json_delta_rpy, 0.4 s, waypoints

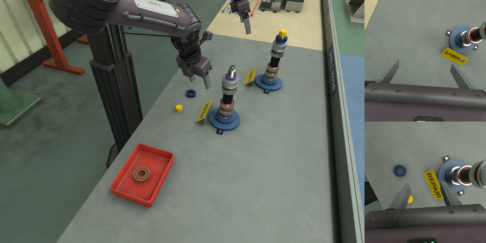R 353 -36 960, 12 33 -94, 98 -21 5, 63. L 381 364 1020, 30 17 -94, 50 -87 0, 110. Base. Camera 648 -691 1477, -35 61 -71, 88 48 -1

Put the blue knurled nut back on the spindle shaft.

{"right": {"position": {"x": -72.6, "y": 71.9, "z": -90.9}, "rotation": {"roll": -19.8, "pitch": 6.6, "yaw": 15.5}}, "left": {"position": {"x": -1.1, "y": 0.7, "z": 0.0}}, "base": {"forward": -0.1, "left": 0.0, "turn_left": 0.0}}
